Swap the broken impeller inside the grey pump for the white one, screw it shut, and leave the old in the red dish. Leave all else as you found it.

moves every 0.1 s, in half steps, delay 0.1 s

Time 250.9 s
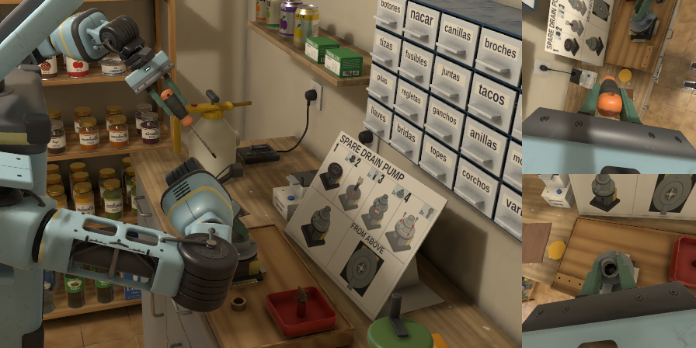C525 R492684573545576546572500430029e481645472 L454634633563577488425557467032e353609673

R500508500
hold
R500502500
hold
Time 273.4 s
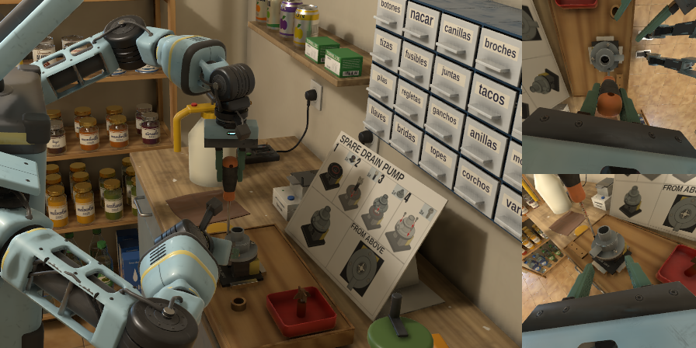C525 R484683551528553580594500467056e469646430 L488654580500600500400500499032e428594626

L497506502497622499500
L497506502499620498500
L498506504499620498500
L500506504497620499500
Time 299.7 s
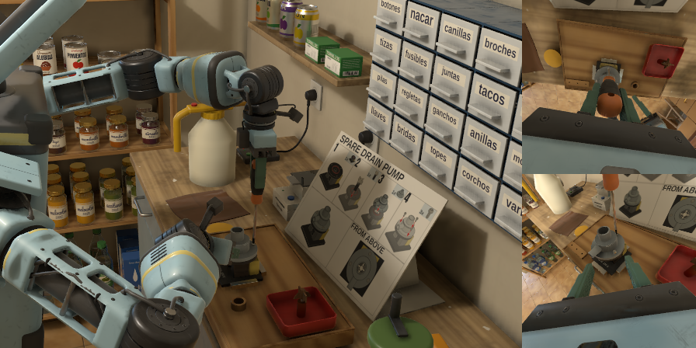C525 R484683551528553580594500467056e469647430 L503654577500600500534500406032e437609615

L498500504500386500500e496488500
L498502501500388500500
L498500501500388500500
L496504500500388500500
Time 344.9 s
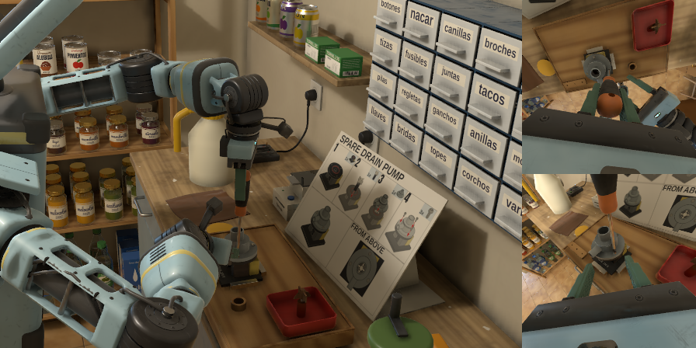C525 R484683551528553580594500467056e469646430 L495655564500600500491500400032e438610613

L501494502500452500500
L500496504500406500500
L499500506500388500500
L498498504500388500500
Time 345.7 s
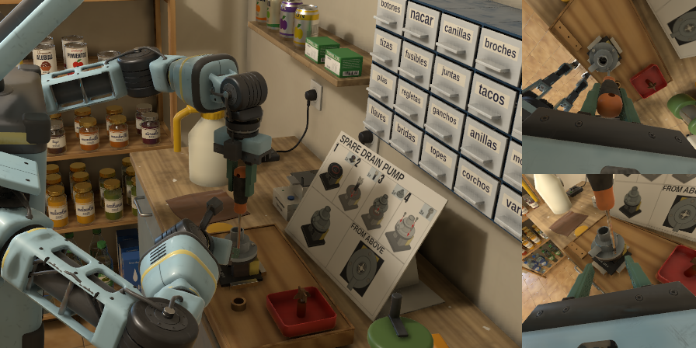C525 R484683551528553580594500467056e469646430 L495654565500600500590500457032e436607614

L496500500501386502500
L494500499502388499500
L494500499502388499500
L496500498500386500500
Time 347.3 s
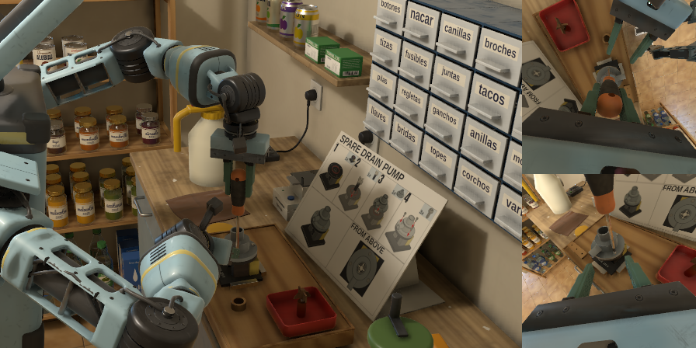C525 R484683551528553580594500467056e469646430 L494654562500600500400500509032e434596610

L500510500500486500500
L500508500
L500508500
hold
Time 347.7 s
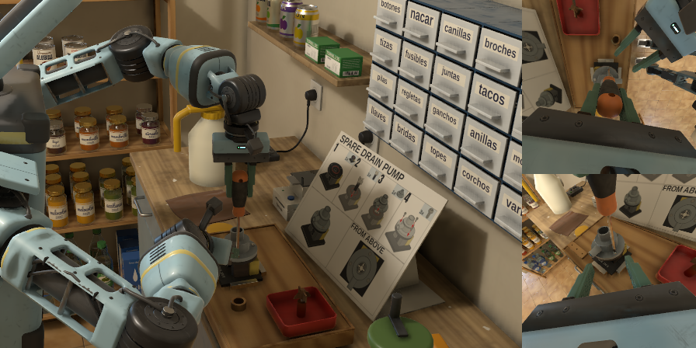C525 R484683551528553580594500467056e469646430 L494654562500600500401500487032e434596610

hold
L498508501498552501500
L497508502498602501500
L495506503498618501500
L495506503500620500500
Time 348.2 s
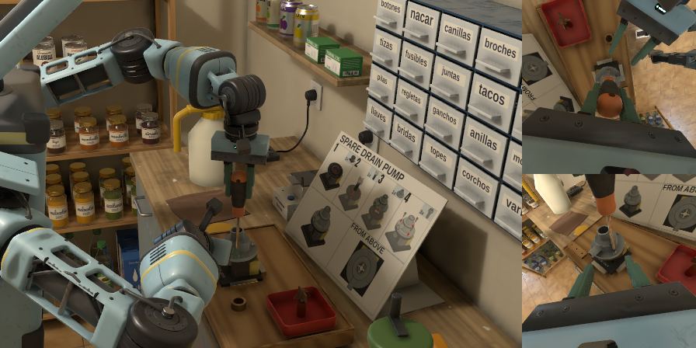C525 R484683551528553580594500467056e469646430 L494655563500600500403500523032e435597611

L496506505500620500500
L499506506498622501500
L500506507498622501500
L500506507497620499500e501510509
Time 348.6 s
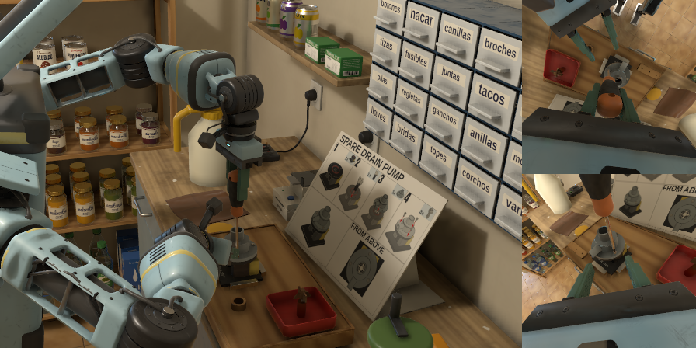C525 R484683551528553580594500467056e469646430 L493655563500600500457500590032e435601613

L500506504499618498500
L502506503499616498500
L505506504500616500500
L505506504498616501500
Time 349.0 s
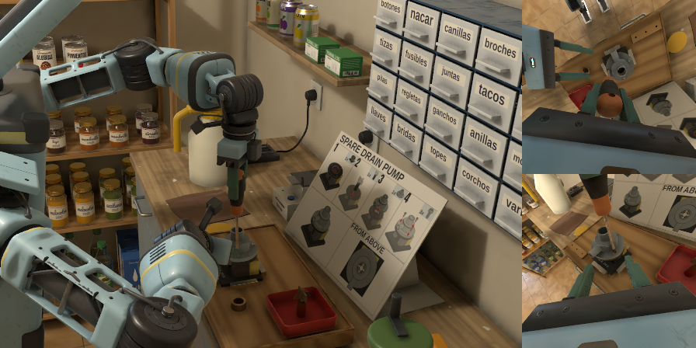C525 R484683551528553580594500467056e469646430 L493655564500600500542500591032e435603614

L504506502497614499500
L504506502497614499500
L506506501497616499500
L506506498497616499500
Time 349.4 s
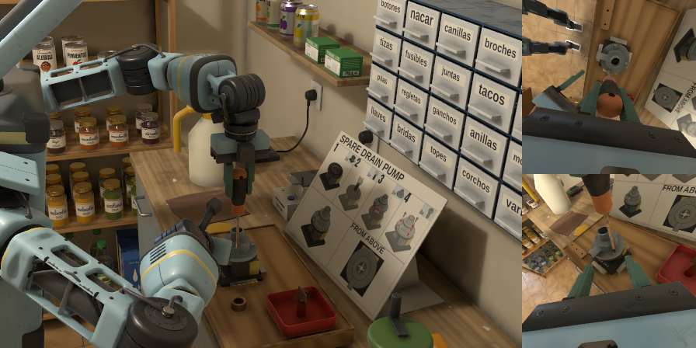C525 R484683551528553580594500467056e469646430 L494655565500600500596500528032e436606615

L505506497499616498500
L505506497499616498500
L504506495497616499500
L502506496497614499500
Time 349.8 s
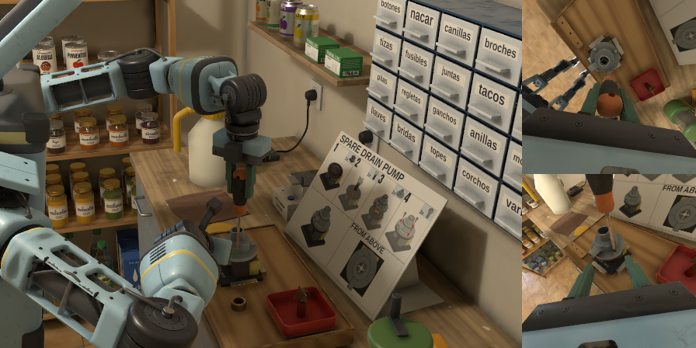C525 R484683551528553580594500467056e469646430 L495655565500600501589500455032e437608614

L501506494498616501500
L501506494498618501500
L500506496498598501500
L499506498498550501500
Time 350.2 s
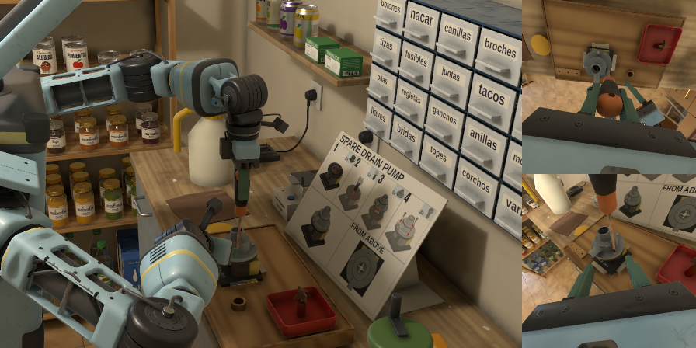C525 R484683551528553580594500467056e469646430 L495655564500600501513501401032e437610613

L500506500498516501500
hold
hold
L499500498
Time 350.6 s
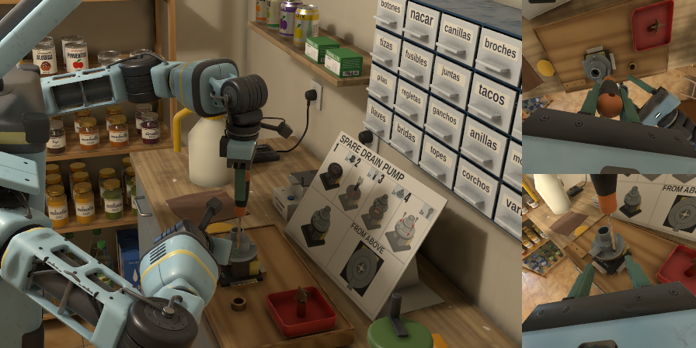C525 R484683551528553580594500467056e469646430 L495655564500600500491500400032e437610613

L500494500500492500500
L501492502500452500500
L500494504500408500500e498486504
L499500506500388500500
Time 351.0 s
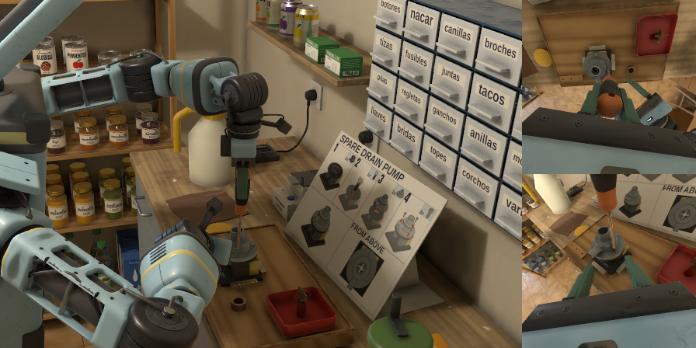C525 R484683551528553580594500467056e469646430 L495654564500600500516500401032e437610613

L498500504500386500500
L498498504500388500500
L498500504500388500500
L497502502500388500500
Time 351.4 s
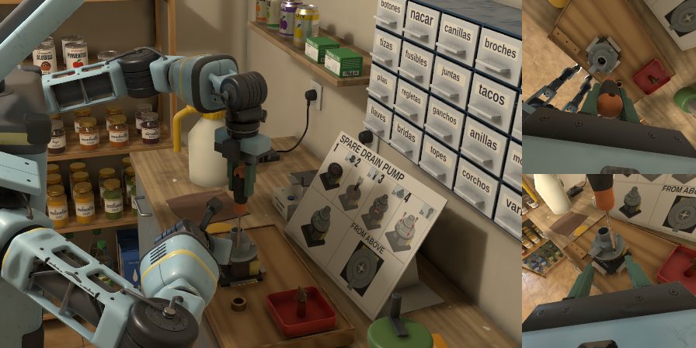C525 R484683551528553580594500467056e469646430 L495654565500600500579500439032e437607614

L496500500500388500500
L496500500501386502500
L496498500501386502500
L494500499500388500500e496484500
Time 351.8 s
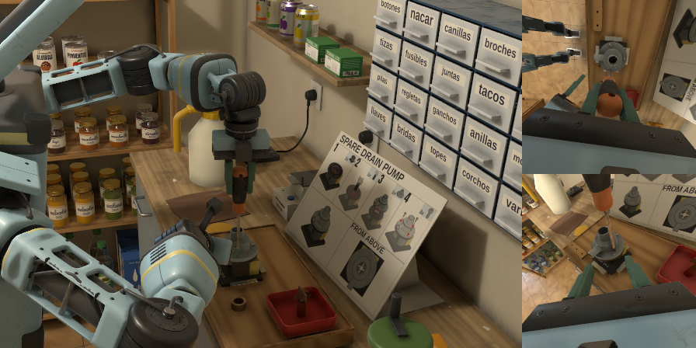C525 R484683551528553580594500467056e469646430 L494654565500600500595500530032e436606615

L496500498502388499500
L498500497502388499500
L497502495501388502500
L497500495500386500500
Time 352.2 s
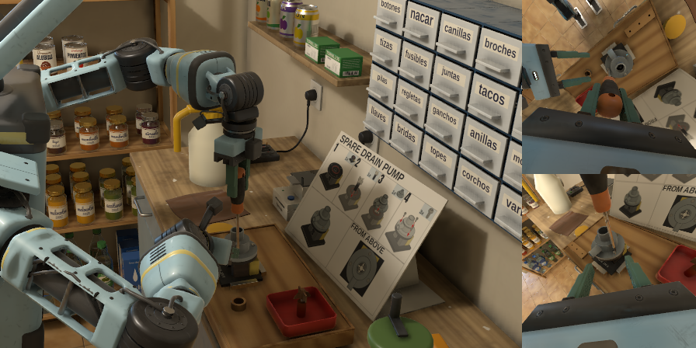C525 R484683551528553580594500467056e469646430 L493654564500600500540500592032e435603615

L500500496500384500500
L500500496500382500500
L501500494501380502500
L503498493503382501500
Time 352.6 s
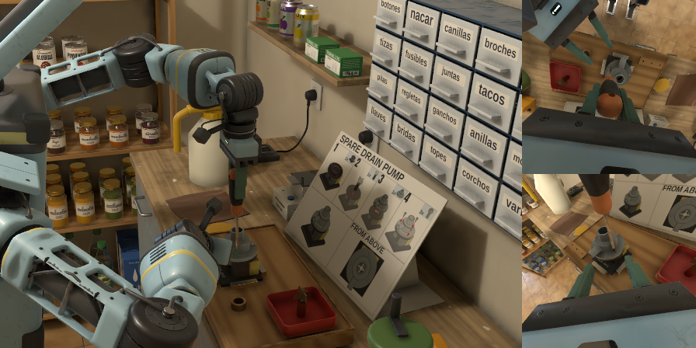C525 R484683551528553580594500467056e469646430 L493654564500600500465500594032e435600614

L504500495503382501500e496478486
L505500497502382499500
L504500500500382500500
L504502500500404500500
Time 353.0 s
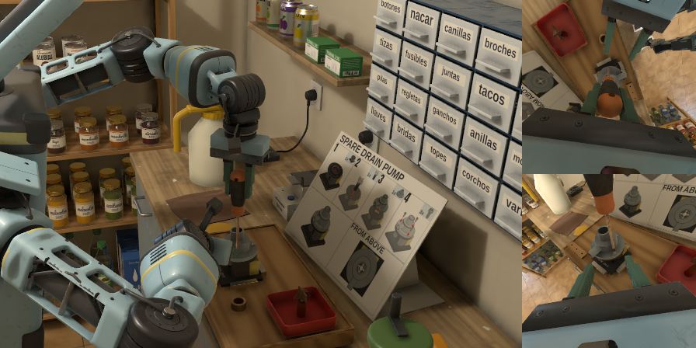C525 R484683551528553580594500467056e469646430 L494654562500600500402500521032e435596611

L503508501500450500500
L500510500
hold
L500508500
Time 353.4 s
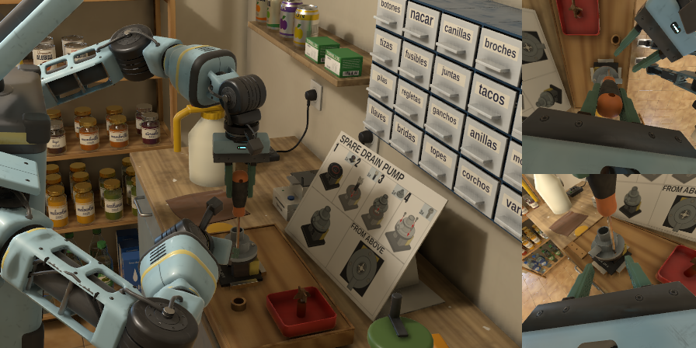C525 R484683551528553580594500467056e469646430 L494655562500600500401500487032e434595610

hold
hold
L498508501500534500500
L497508502500570500500
L497508502498582501500
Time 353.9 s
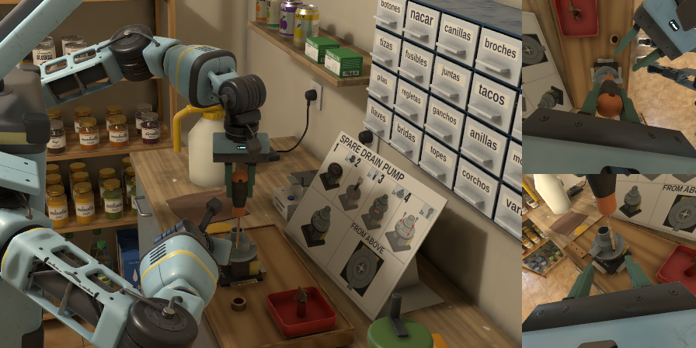C525 R484683551528553580594500467056e469646430 L494655562500600500400500497032e434595610

L497506502498582501500
L497506502500584500500
L497506502500584500500
L498506504500584500500
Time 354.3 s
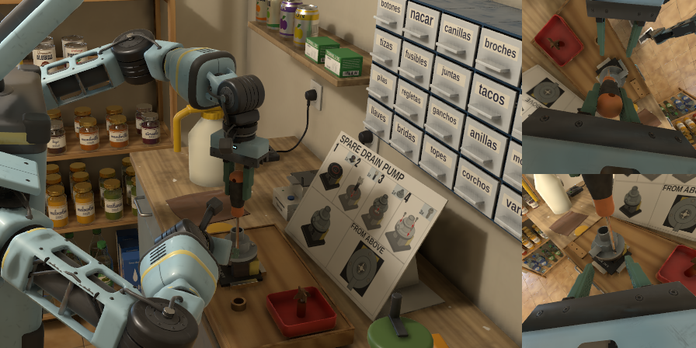C525 R484683551528553580594500467056e469646430 L494655563500600500412500548032e435598612

L500506504498584501500
L500506504498584501500
L499506503500582500500
L499506503499582498500
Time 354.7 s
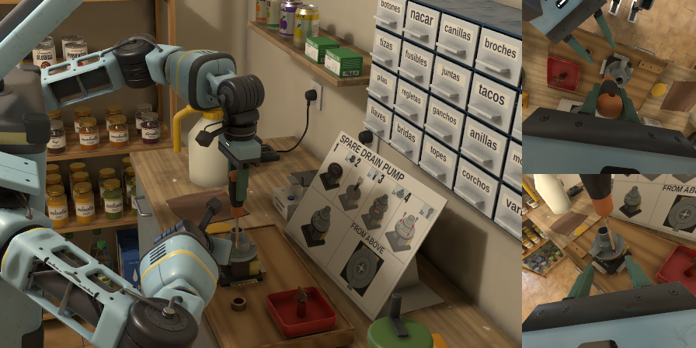C525 R484683551528553580594500467056e469646430 L493655563500600500464500593032e435601613

L500506504499584498500
L502506503500586500500
L502506503500584500500
L502506503499584498500
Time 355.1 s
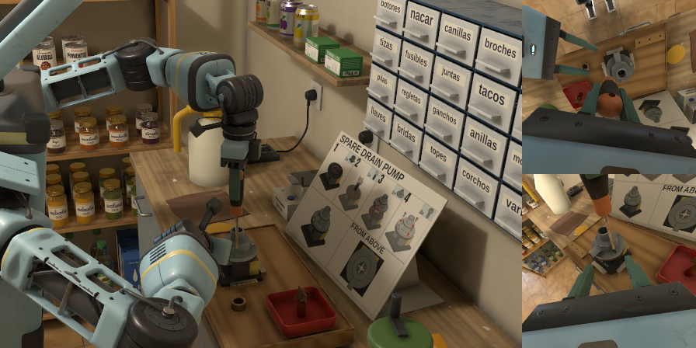C525 R484683551528553580594500467056e469646430 L493655564500600500524500597032e436603614

L502506503497582499500
L504506502497564499500
L503506501500542500500
L502506499500534500500
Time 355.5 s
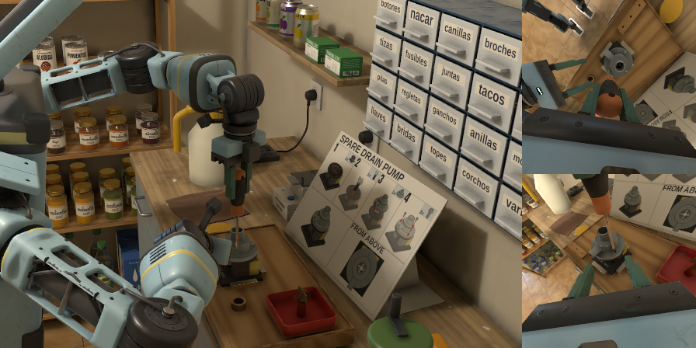C525 R484683551528553580594500467056e469646430 L493655565500600500570500571032e436605615

L500500500500492500500
hold
hold
hold
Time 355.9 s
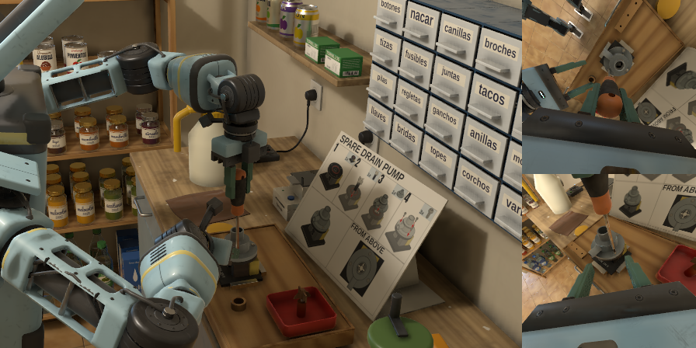C525 R484683551528553580594500467056e469646430 L493655565499600500572500570032e436605615

hold
R509492487501508509497 L500496500
R516482473501516521497 L500490500500502500500
R525472458502526532500 L499482498500516496500
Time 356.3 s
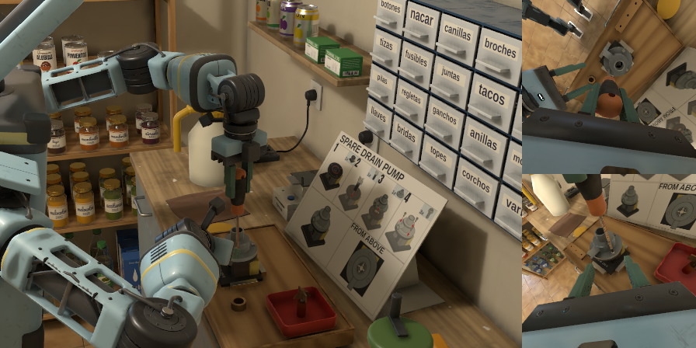C525 R485681549529554579593504463053e469646429 L493655565499600500572500570032e436605615

R532466446503532541500 L493476497499534491500
R534462442502536544500 L488474496501562483500
R534462442500536545500e485456469 L485476491503586475500
R532462446500536545500 L484480489508596471500
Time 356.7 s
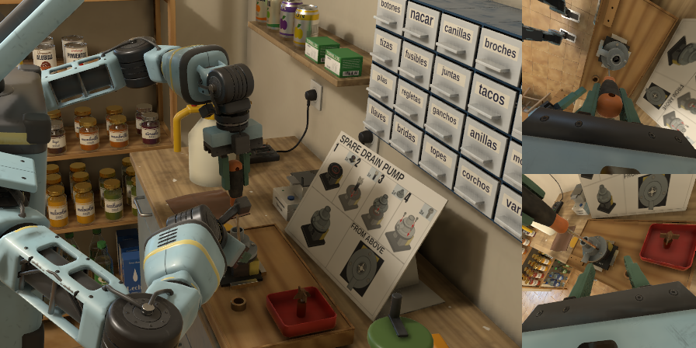C525 R492674537530562572575531442053e465639422 L492650564510600499591491540032e434603618

R531460452502536544500 L486482490513596472500
R523462466502536544500 L490488488518596472500
R517460482502534544500 L493490485524594470500
R512462500502534544500 L496494486528592470500
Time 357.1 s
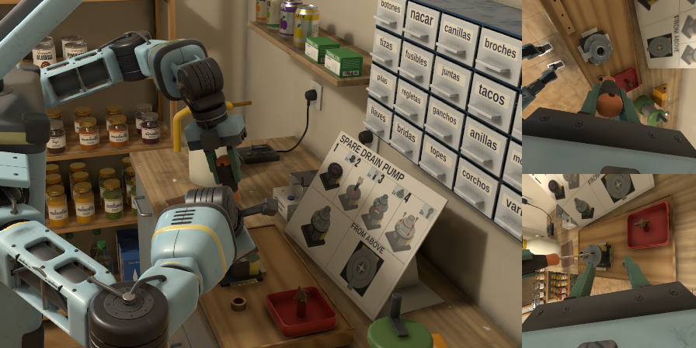C525 R498665528526571565543552426053e463632418 L489646561530595496590470468032e431601626

R506464510502536544500 L499500487533592469500e489490516
R505464518502536544500 L500504486537590469500
R502462525500534545500e530478540 L501506483542588466500
R500460529503534546500e529476541 L501508483547584465500
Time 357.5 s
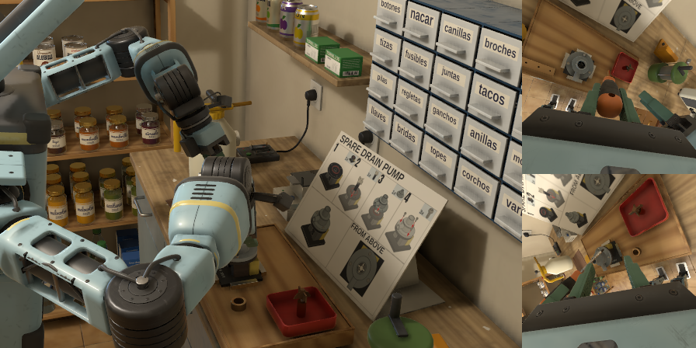C525 R499657531518578561502561421053e468629423 L489646558549587494539472412032e428600629

R500462529502534544500 L502510484549582466500
R500464529502536544500 L501514483555578467500
R500460529502534544500 L503512482559576467500
R500468522501528535500 L509510480564574471500e499468479
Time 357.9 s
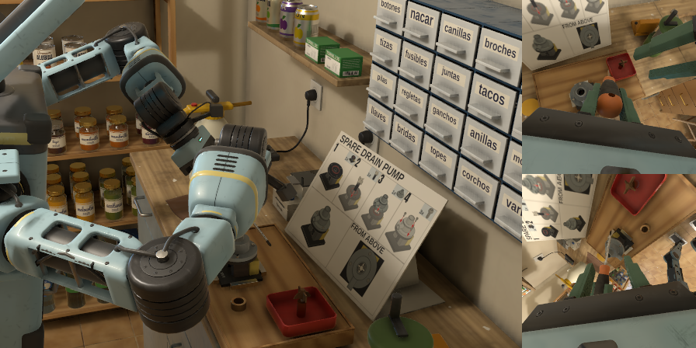C525 R499648537506581558461556427053e474624432 L489649554566575492477510403032e427598630

R500478514501520523500 L514504481564570478500
R500488507501510513500 L516500485555556486500
L514498489540540491500
L508498495521520496500
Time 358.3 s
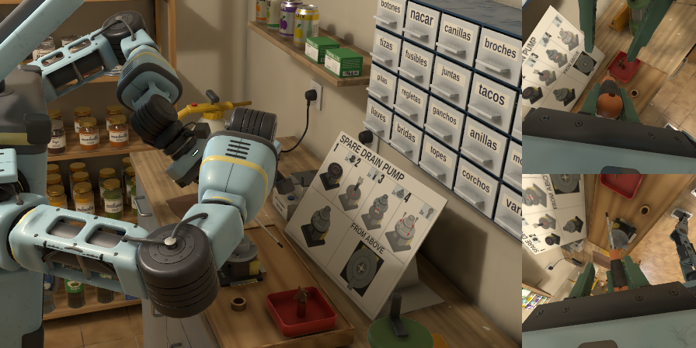C525 R499644540501581558444549433053e476622437 L492649550572569490444549433032e427591625

hold
L501500502500500500500
L500500500
L500500500500500500500
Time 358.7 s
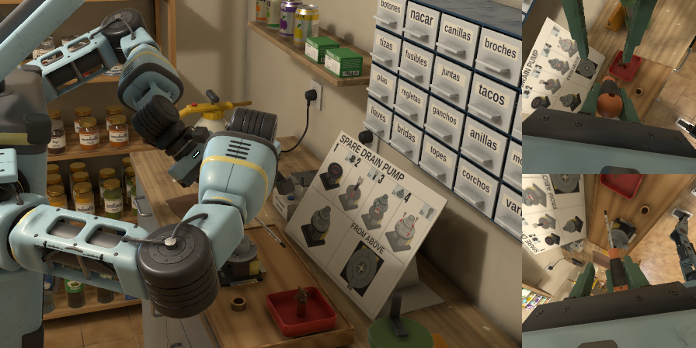C525 R499644540500581559444549433053e476622437 L493649550572568490439556444032e427590623

hold
R500504500
R500516500
R500530500
R501538509498502501500
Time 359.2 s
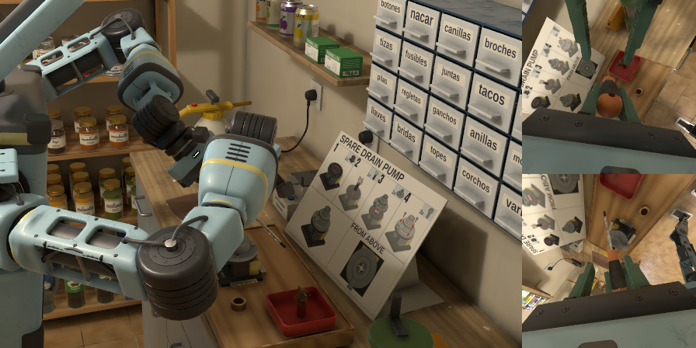C525 R499646540501581558444549433053e476623437 L493649550572568490439556444032e427590623

R501540521
R501534523
R500526519
R500518512
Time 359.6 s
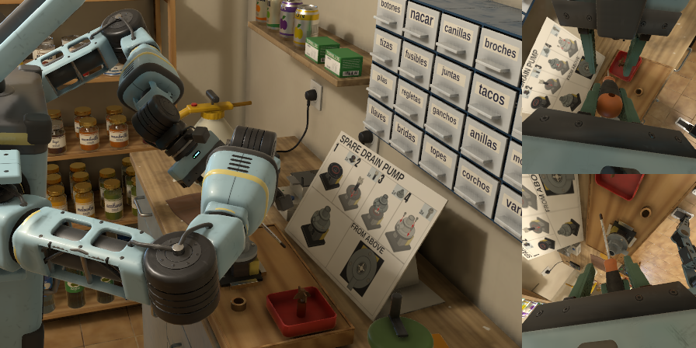C525 R499654544501582558443548433053e477626439 L493649550572568490439556444032e427590623

R500510507
R500504504
hold
hold
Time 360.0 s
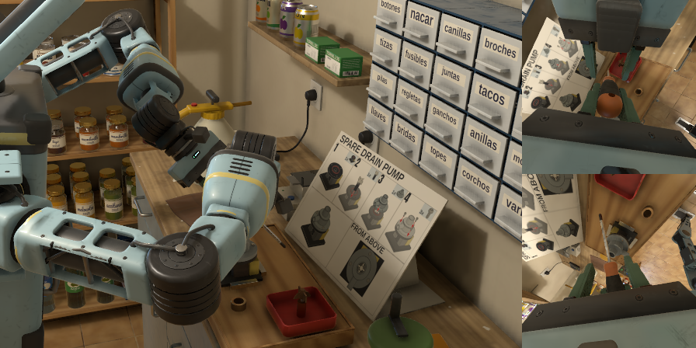C525 R500656545501582558443548433053e478627441 L493649550572568490439556444032e427590623

R500500500500500500460
R499500498500500500460
R500500500500500500460
R500500500500500500461
hold
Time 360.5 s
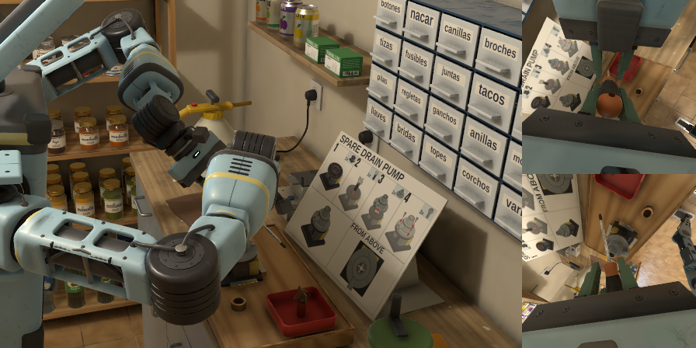C525 R500656545501582558443548433024e478627441 L493649550572568490439556444032e427590623

hold
hold
hold
R499502503500498500540
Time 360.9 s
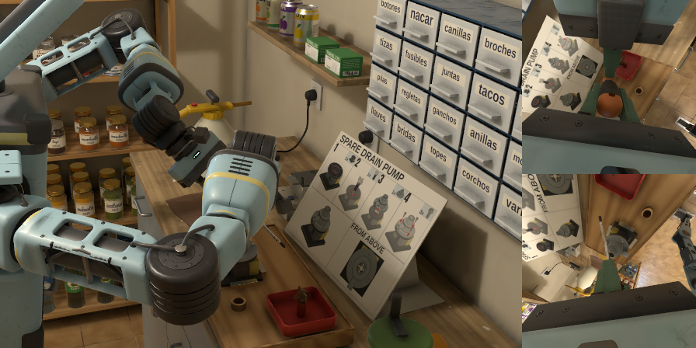C525 R500656545501582558443548433000e478627441 L493649550572569491439556444031e427590623

R499502503500498500540
R497502502500500500540
R498500501500500500531
R500500500
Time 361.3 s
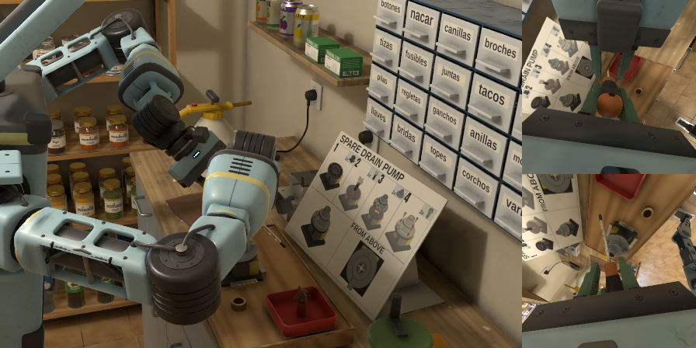C525 R499656545500582558444548433041e478627441 L493649550572568490439556444031e427590623

hold
hold
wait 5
R496502505
R490504511
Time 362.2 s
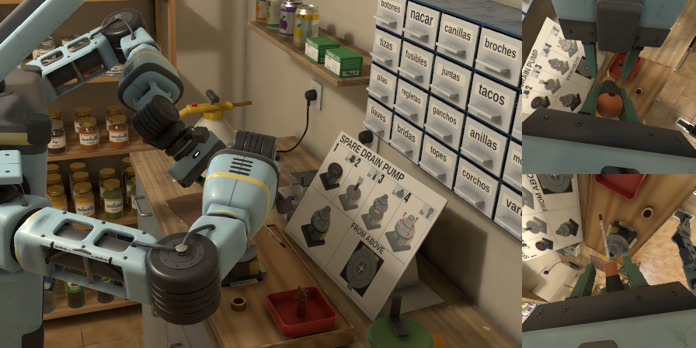C525 R499656545500582558444548433050e478627441 L493649550572568490439556444031e427590623

R489506512502500499500
R490506511
R494504506
hold
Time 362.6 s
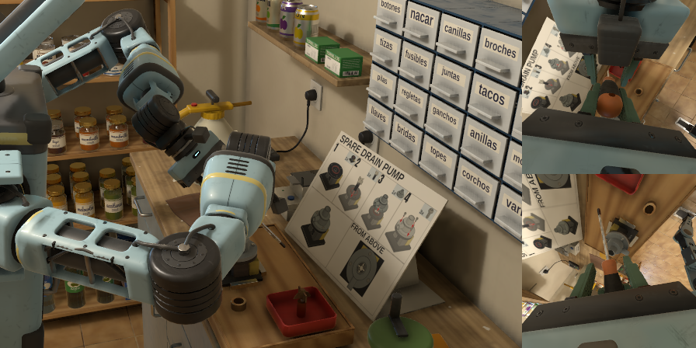C525 R497658548501581558444549433050e478628442 L493649550572568490439556444031e427590623

hold
R500500500500500500460
R500500500500500500460
R500500500500500500460
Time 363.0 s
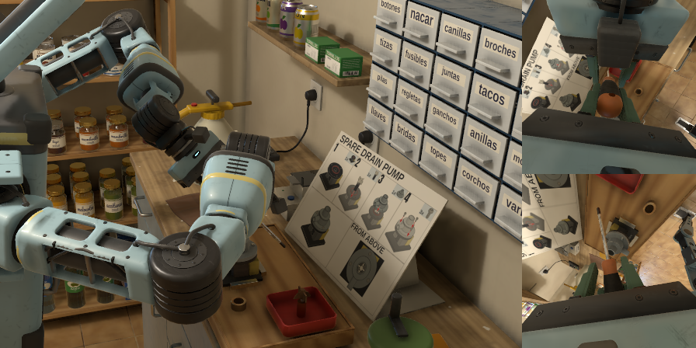C525 R497658548501581558444549433035e478628442 L493649550572568490439556444031e427590623

R500500500500500500473
hold
hold
L500500500500500500535
hold
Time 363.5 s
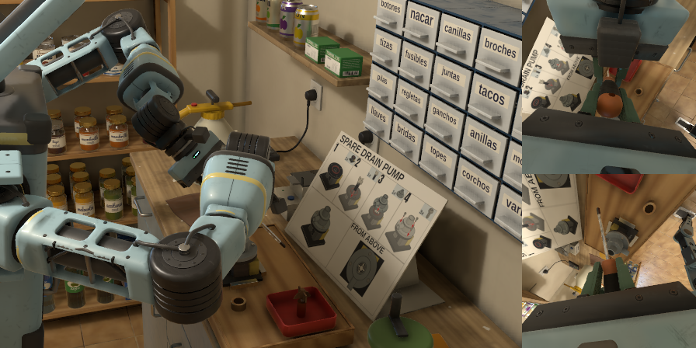C525 R497658548501581558444549433026e478628442 L493649550572568490439556444033e427590623

hold
hold
hold
hold
L489490502
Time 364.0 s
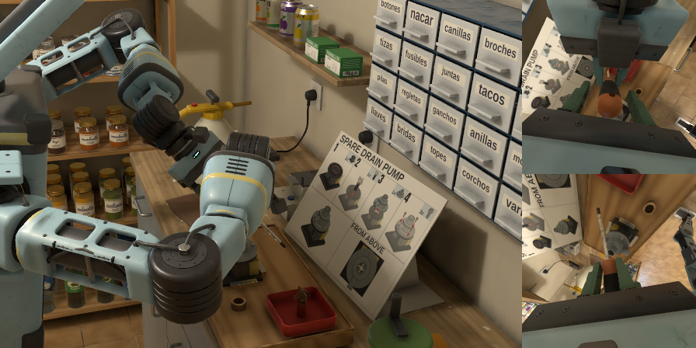C525 R497658548501581558444549433026e478628442 L493649550572568490439556444066e427590623

L472474504
L452454510
L432436516
L434440538494494502500
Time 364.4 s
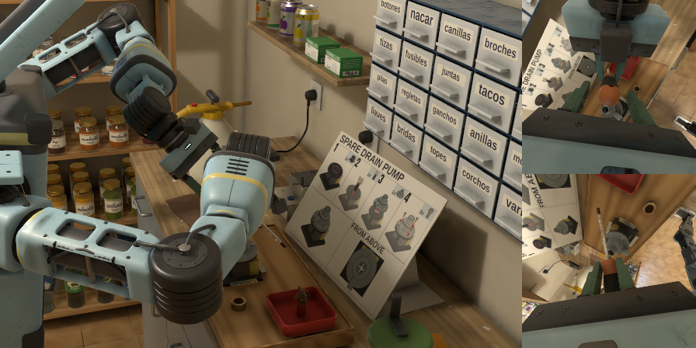C525 R497658548501581558444549433026e478628442 L489645550572568490439556444066e424586626

L456462571483484504500
R505506492496496498500 L480486601476476504500
R511516481489490490500 L494502613472474504500e432532594
R519526466484484482500 L498506601474476505500
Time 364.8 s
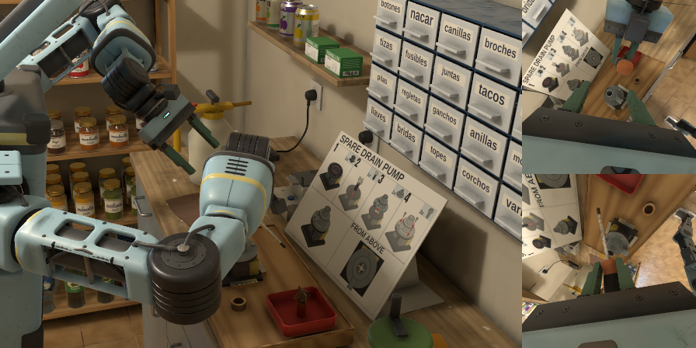C525 R497658548501581558445549433026e478628442 L477634562572568490444551435066e411583641

R525534450478478474500 L499504577481480503500
R529542438473474470500 L500504545489488502500
R533544436472472468500e493490481 L500502519
R534542438471470466500
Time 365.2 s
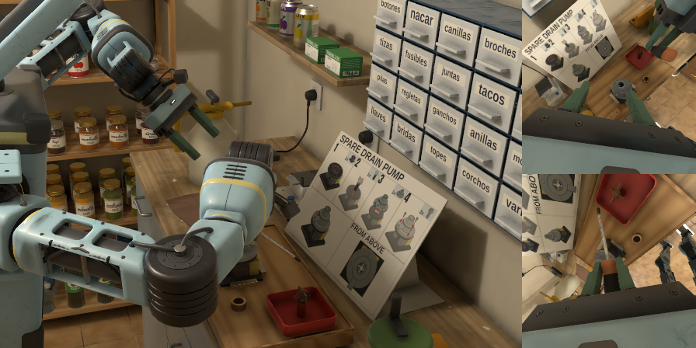C525 R502666537508589545466545417026e477627439 L476636582572568490455536418066e400590654

R532542439469470467500
R532542439471472469500 L500500500
R532540439472472468500
R533540441472472468500
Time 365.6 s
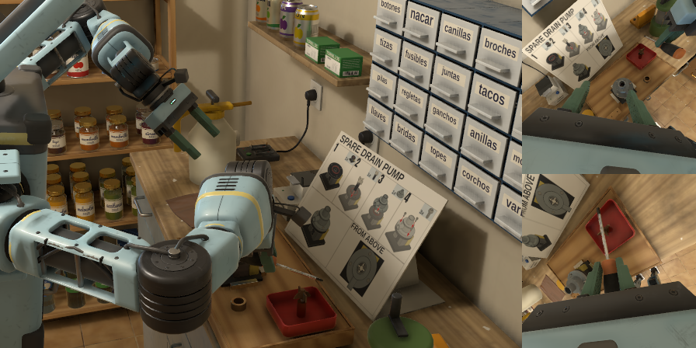C525 R510675524523593528496530405026e475627434 L476636583572568490455536418066e400590655

R534540442472472468500
R533540443472472468500
R529540446472472468500
R527552449475476473500e483510478
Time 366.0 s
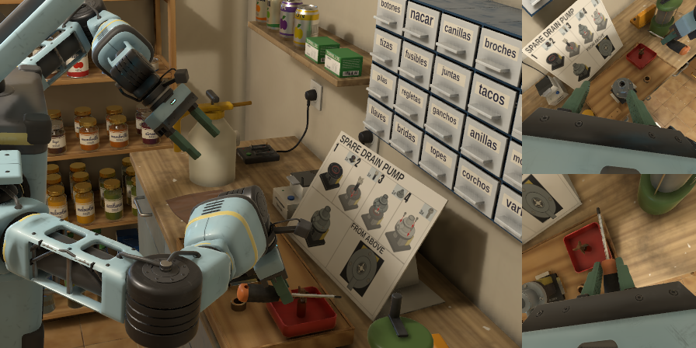C525 R517684511541590515522507403026e472629429 L477636583572568490455536418066e400590655

R527568449484484482500e483516478
R521576455491492489500e485524481
R513580465e490528488 L500502500498498501500
R509562477
